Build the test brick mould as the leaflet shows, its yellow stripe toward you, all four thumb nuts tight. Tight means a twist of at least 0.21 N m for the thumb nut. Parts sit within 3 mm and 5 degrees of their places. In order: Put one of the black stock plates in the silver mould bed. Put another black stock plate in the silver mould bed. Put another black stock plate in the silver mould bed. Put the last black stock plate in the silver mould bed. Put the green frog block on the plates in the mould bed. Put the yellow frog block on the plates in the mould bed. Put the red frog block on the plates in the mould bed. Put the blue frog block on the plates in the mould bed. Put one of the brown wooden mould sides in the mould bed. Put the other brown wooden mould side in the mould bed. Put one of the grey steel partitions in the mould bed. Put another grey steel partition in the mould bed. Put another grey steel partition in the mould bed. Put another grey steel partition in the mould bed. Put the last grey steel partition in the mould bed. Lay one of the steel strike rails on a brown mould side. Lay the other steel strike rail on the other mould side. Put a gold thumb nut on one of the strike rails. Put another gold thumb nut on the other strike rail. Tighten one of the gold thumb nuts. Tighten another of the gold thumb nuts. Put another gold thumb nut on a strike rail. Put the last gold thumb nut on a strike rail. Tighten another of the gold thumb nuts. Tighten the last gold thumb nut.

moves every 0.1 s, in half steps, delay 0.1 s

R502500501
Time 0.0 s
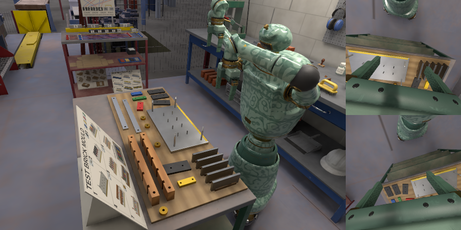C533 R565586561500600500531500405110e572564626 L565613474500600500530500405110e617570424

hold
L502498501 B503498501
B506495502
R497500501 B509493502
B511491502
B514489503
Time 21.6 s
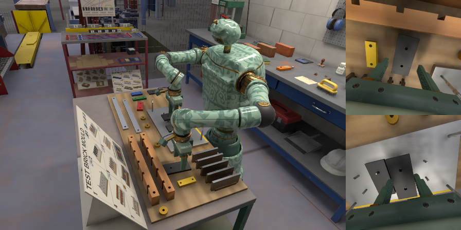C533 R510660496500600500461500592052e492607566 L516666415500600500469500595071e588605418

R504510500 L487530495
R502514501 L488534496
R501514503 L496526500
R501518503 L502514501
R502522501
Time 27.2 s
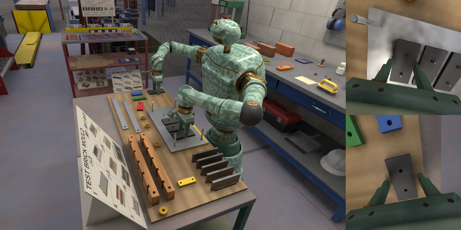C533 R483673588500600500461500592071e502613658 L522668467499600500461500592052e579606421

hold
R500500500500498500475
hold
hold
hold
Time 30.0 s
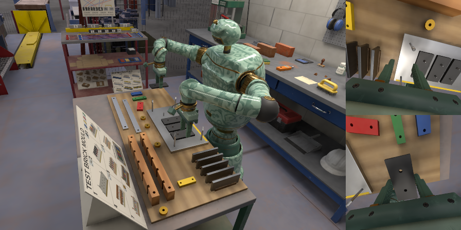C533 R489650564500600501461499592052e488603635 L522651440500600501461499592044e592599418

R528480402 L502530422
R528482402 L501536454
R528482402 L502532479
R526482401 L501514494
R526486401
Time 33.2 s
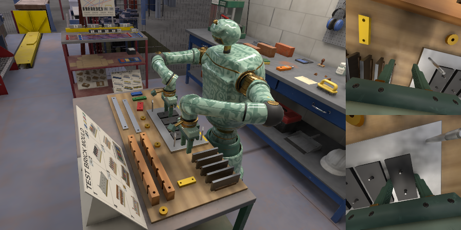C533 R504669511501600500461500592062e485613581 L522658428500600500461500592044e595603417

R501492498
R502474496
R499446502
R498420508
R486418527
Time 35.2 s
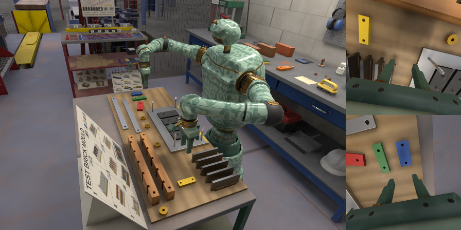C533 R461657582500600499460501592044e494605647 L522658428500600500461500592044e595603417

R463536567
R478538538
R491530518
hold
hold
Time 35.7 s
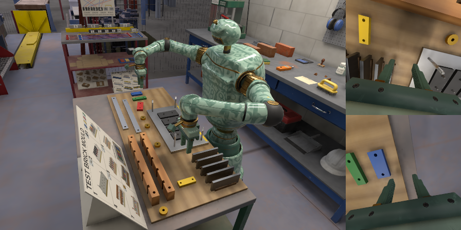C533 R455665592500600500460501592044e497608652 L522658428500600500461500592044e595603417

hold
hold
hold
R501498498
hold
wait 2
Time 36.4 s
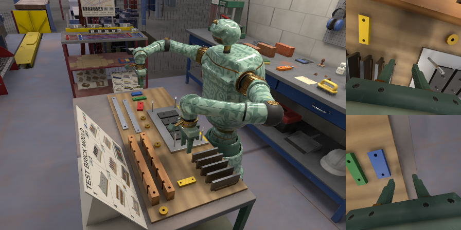C533 R455664592500600500460500592044e497608651 L522658428500600500461500592044e595603417

B502504500
B505515500
B510529500
B515540500
B517547500
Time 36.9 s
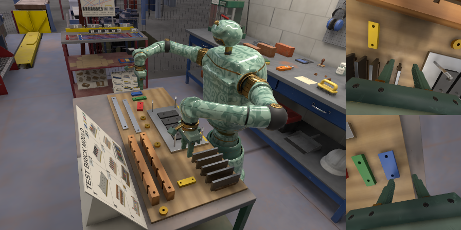C533 R456664580500600499460501592044e497608639 L523658416500600500461500592044e595603405

B517548500
B515543500
B511532500
B507518500
hold
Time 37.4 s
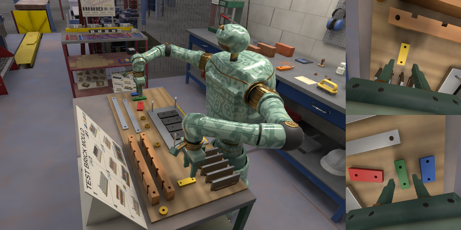C533 R457664558500600500460500592044e498608619 L524658395500600500461500592044e596603384

hold
hold
hold
hold
hold
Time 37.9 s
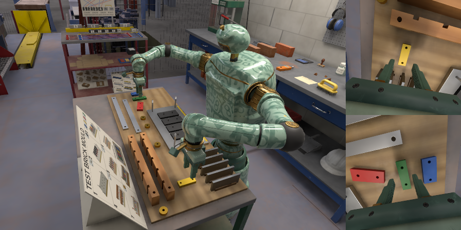C533 R457664559500600500460500592044e498608619 L524658395500600500461500592044e596603384

hold
hold
R502502501
R504518502
R504532502500502500500
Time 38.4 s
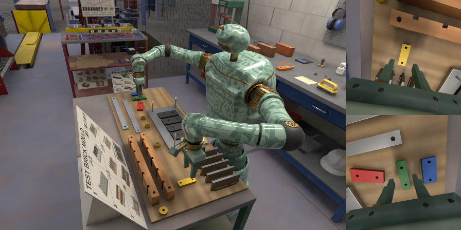C533 R457666559500600500461500592044e498609619 L524658395500600500461500592044e596603384

R504534502
R502528501
R502514501
hold
hold
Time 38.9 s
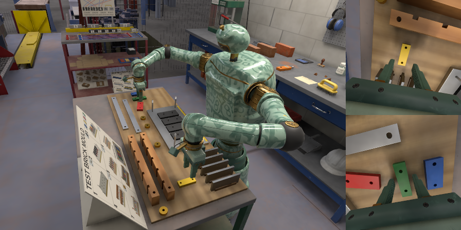C533 R457672559500600500461500592044e498611619 L524658395500600500461500592044e596603384

R500498500500500500476
hold
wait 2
R502496501500500500494
R502482501
R501462498
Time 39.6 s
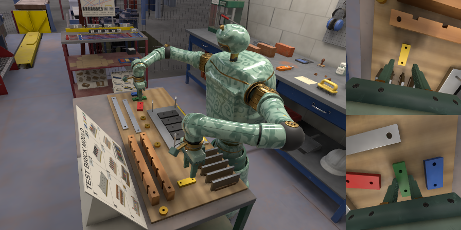C533 R457672559500600500461500592025e498611619 L524658395500600500461500592044e596603384

R507438490
R516420477
R529422456
R540434440
R549448426500500500500
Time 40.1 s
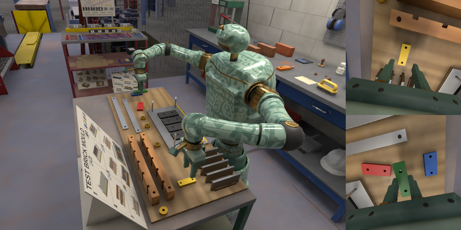C533 R462654553500600500461500592025e496604615 L524658395500600500461500592044e596603384

R555462420
R558474417
R559482416
R560488414498500499500
R559492416
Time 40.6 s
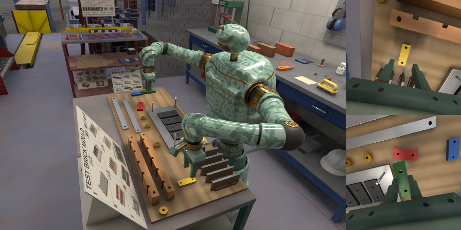C533 R477646531500600500461499592025e489600600 L524658395500600500461500592044e596603384

R560492414
R560494414
R558494413
R558494413
R559494416
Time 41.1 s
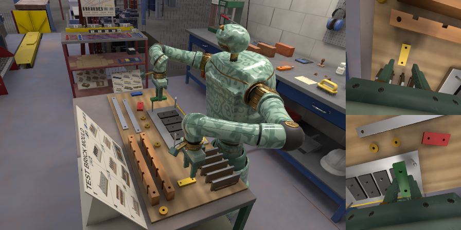C533 R494644508500600500461500592025e484599576 L524658395500600500461500592044e596603384

R559494416
R559494416
R559496416
R558502413497500501500
R557508415
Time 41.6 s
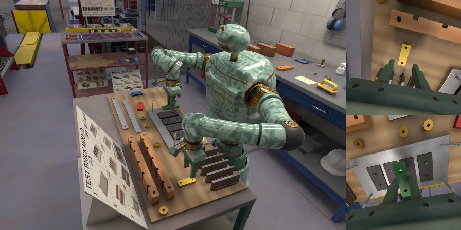C533 R510643485500600501461500592025e488598550 L524658395500600500461500592044e596603384

R555524418
R550538429
R535552449
R517556471
R507548490
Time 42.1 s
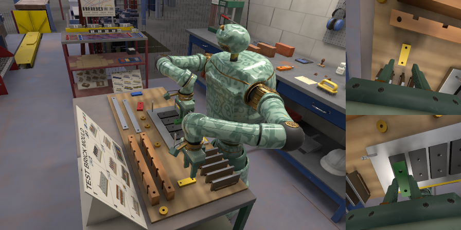C533 R523653466500600500461500592025e494605532 L524658395500600500461500592044e596603384

R501532498
R500516500
hold
hold
hold
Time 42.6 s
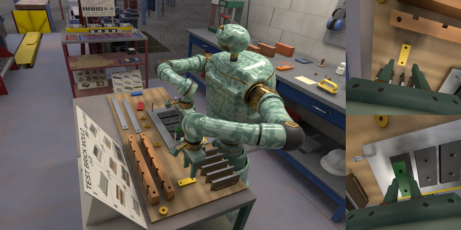C533 R523659465500600500461501592025e494608532 L524658395500600500461500592044e596603384

hold
R500504504 L500518500
R499510506 L497538501
R500512504 L496554500
R499512502 L494560499500502500500
R500512500 L498548499
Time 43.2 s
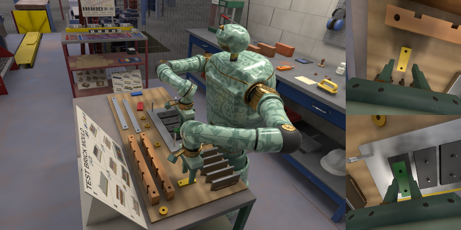C533 R523661466500600500461500592025e494610533 L523669395500600500462500592044e595607384

R502512501 L500532500
R502512501 L502514501
R502512501
R502512501
R502512501
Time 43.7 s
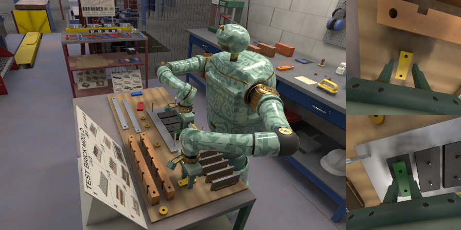C533 R523665466500600500461500592025e494612533 L523673395500600500462500593044e594609384

hold
hold
L500498500500500500476
hold
hold
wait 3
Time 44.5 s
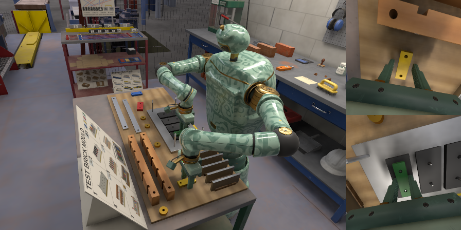C533 R523666466501600500461500592025e494612533 L523673395500600500462500593043e594609384

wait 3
L502500501500500500494
hold
hold
R500502500500498500514
R500502500500498500511
hold
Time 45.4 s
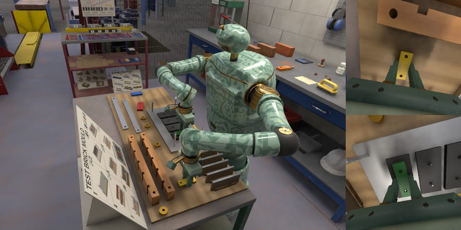C533 R523666466501600500461500592039e494613533 L523673395500600500462500593025e594609384

hold
R502488501 L500490500
R502470501 L500474500
R494446508500498500500 L501450507
R483426520500492500500 L499426520
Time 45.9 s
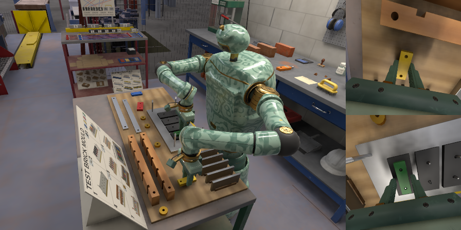C533 R523660467501600500460500592036e494608533 L523668395500600500462500593025e595607384

R469428538500482500500 L495422540
R452444559500470500500 L491428565
R439466570500464500518 L489442582
R435482574502462501500 L487456590
R437492574502462501500 L487470595
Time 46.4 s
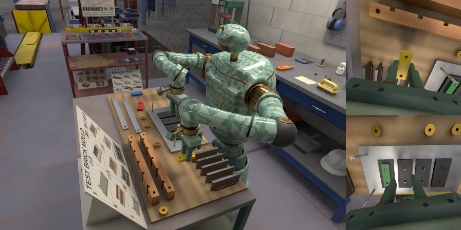C533 R509647482500600499437501577036e487598551 L520650413500600500462500593025e588599386

R437496574503462499500 L487478599500498500500
R437496574501464498500 L488484602e445480524
R437494574500464500500 L486488601e441484528
R437494574502462501500 L487490599
R437494574502462501500 L489492600
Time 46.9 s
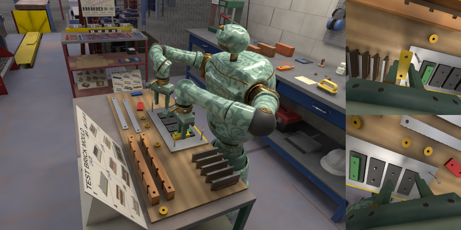C533 R492646501500600499414501550054e485595574 L517646441500600499461501592025e572595393

R437496575502462501500 L488492602
R437496575502462501500 L485492603
R437496575500462500500 L485494603
R437498574500464500500 L486494601
R437508574502464501500 L486498601
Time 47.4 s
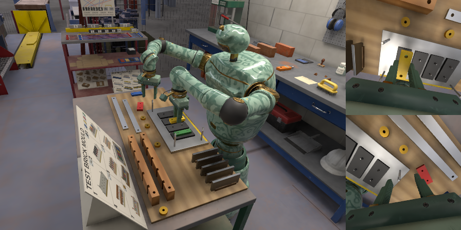C533 R474645522500600499401501517054e488593593 L513644469501600500461501592025e553594408

R440522573502462501500 L487504599
R448546561500468500500 L488516597
R465572543500478500500 L488534593
R482576522502488501500 L488548571501500503500
R495562509 L493556544
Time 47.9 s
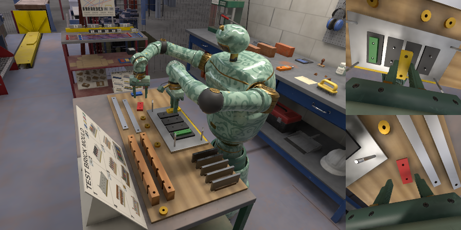C533 R462660535501600500400501492054e490600602 L510651494501600500461501592025e539598427

R502536501 L497550519
L501540507
L502524501500500500500
L501510498
hold
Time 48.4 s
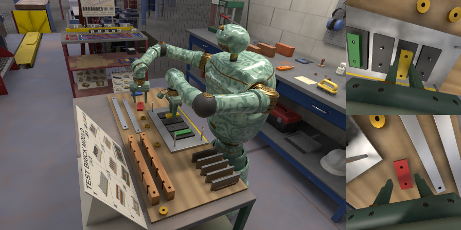C533 R462664535500600500400500492054e489602602 L509660496500600500461500592025e537604429

hold
L502498501
R500510500 L503500504
R499528502 L505506507500502500500
R499538502 L505512507
R500534500 L503514504
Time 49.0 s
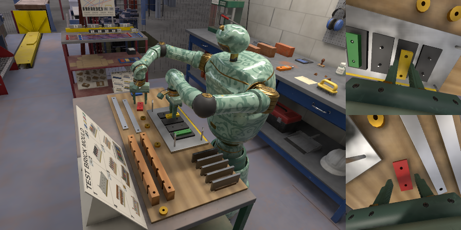C533 R461668535500600500400500492054e489605602 L510661497500600500462500592025e537605429

R502522501 L500514500
R502508501 L501514498
L502514501
L502516501
L500512500
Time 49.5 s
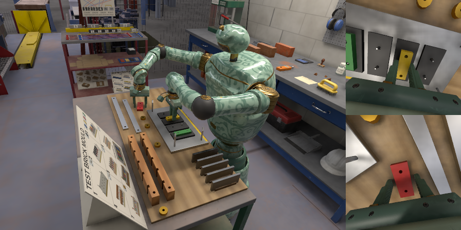C533 R461672535500600500400500492054e489606602 L510666497500600500462500592025e536607429

hold
hold
R500500500500498500476
hold
R500498500500500500500
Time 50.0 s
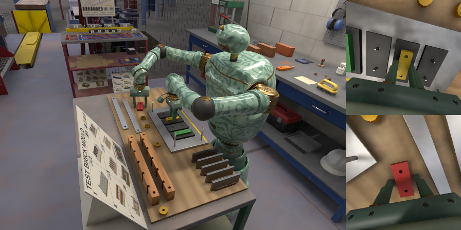C533 R461672535500600500400500491035e489606602 L510666497500600500462500592025e536608429

hold
hold
R502500501500500500493
R502500501500500500504
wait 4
L501502498500500500514
L501502498500500500511
hold
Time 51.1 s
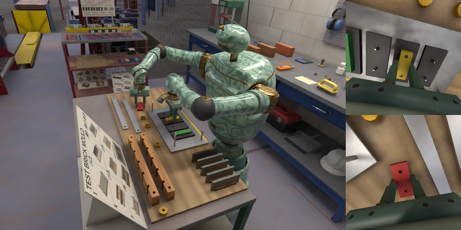C533 R461672535500600500400500492035e489606602 L510667497500600500462500592039e536608429

L502498501
R500488500 L502488501
R500472500 L502472501
R503448499 L498452495499498502500
R505422496500502500500 L495432484499492502500
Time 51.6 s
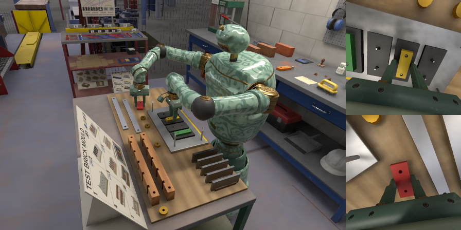C533 R461668535500600500400500492035e489604602 L510663497500600500462500592036e537604429

R514410485500510500500 L486432461500478500500
R530410468500520500500 L477448432500464500500
R547426452500530500500 L469472412500454500506
R561446439500540500500 L465486406500450500500
R567466431500544500500 L465494406500450500500
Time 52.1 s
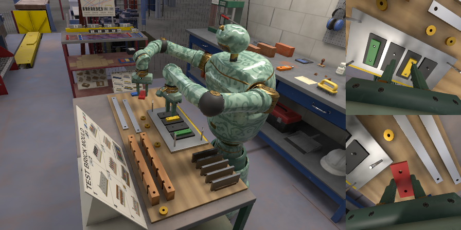C533 R469647528500600499400500510035e489594596 L504650481500600500436500577042e544598418

R571478427500546500500 L464496403500450500500
R575490424500548500500 L464498403500450500500
R577498425498548499500 L465500406498450499500
R576502427498550499500 L465498406497450501500
R576504427498550499500 L465498406499450502500
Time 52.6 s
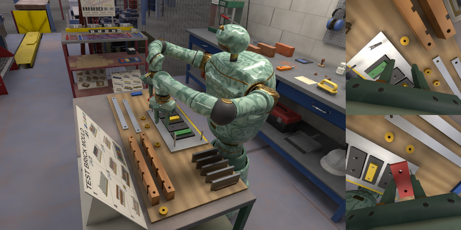C533 R489643508500600500415500552035e485594578 L494649454501600500408500539042e551599408

R574506426498548499500 L466498404499450502500
R575508424498548499500 L464498403499450502500
R573516427498548499500 L463498405499450502500
R571528431500546500500 L465498406497450501500
R558542444500538500500 L465504410497452501500
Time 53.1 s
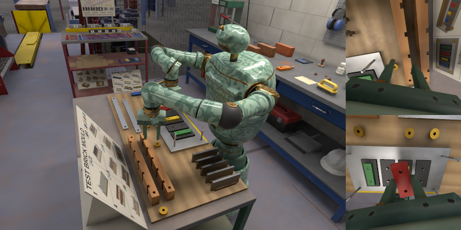C533 R509647488500600500447500585035e486599554 L484649428500600501400500492042e553600406

R539554464497524501500 L467514416499456502500
R518552482497512501500 L475524435499466502500
R507540495 L485530463497480501500
R503522499 L494526486497492501500
R502510501
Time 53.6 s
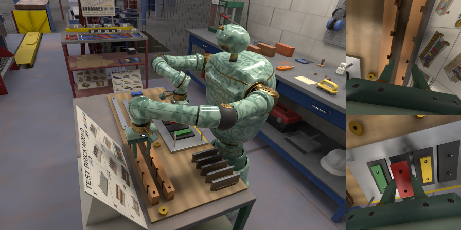C533 R517659481500600500461500592035e487607547 L478655411500600500408500462042e550604408

hold
hold
hold
hold
R500506500
R500512500
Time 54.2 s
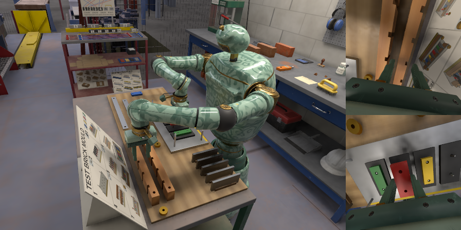C533 R517660481500600500461500592035e487607547 L477656410500600500408500461042e550604408

R502514501
R502514501e500518500
R502514501
R502514501
R502516501
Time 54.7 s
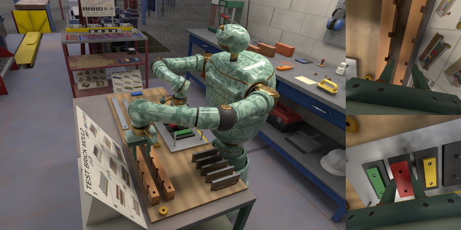C533 R517664481500600500461500592035e487611547 L477656410500600500408500461042e550604408

R502514501
hold
hold
R500502500500500500500
hold
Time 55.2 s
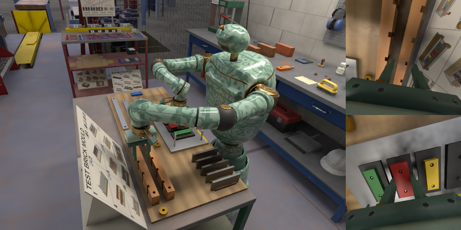C533 R517666481500600500461500592035e487612547 L477656411500600500408500461042e550604408

R500502500500500500514
R500502500500500500511 L500500500
hold
hold
R502498501
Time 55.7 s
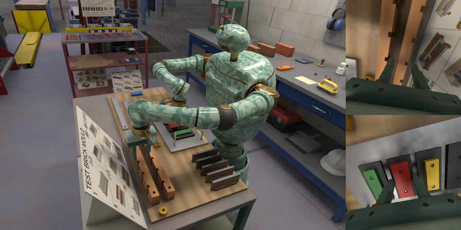C533 R517666481501600500461500592046e487613547 L477656410500600500408500461042e550604409

R502482501
R499460502
R492434512
R482420527
R467428551
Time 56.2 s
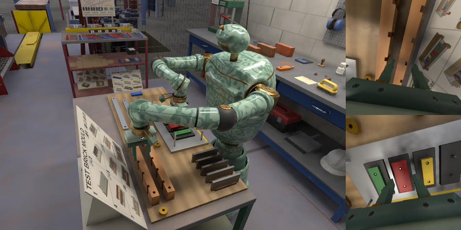C533 R515656483500600500461501592046e486604551 L477656410500600500408500461042e550604409

R452446572500500500508
R444466583
R441482589
R440494591
R440500591
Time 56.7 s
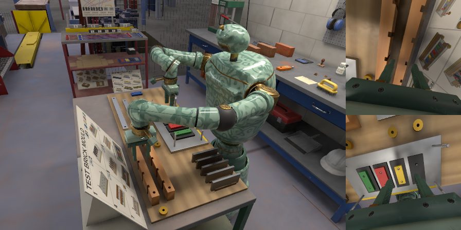C533 R501645503500600499461501592054e484599576 L477656410500600500408500461042e550604409

R439504592
R440504591
R440504591
R438504590
R437506591
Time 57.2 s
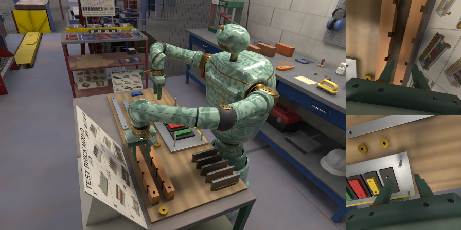C533 R485646527500600499461501592054e490599602 L477656410500600500408500461042e550604409

R439506592
R439506592
R440504591
R440506591
R440510591
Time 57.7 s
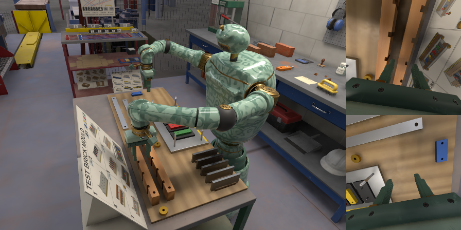C533 R468647551500600498461502592054e499601618 L477656410500600500408500461042e550604409

R440520591
R443530585504500502500
R451548574
R461562559502500501500
R477560536
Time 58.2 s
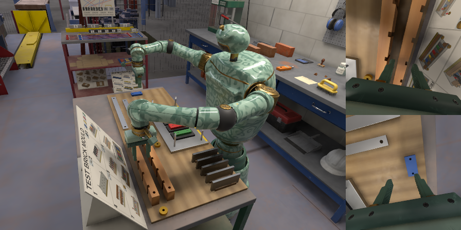C533 R452656572500600499461501592054e503606625 L477656410500600500408500461042e550604409

R492548516
R500526504
hold
hold
R500518500
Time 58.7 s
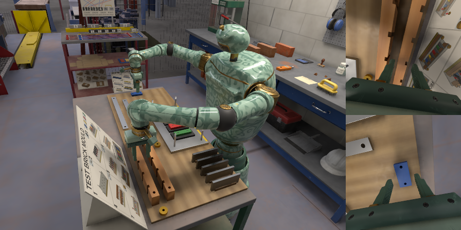C533 R450664576500600499461501592054e504608625 L477656410500600500408500461042e550604409

R501536498
R503538499
R502528501
R502514501 L502498501
hold
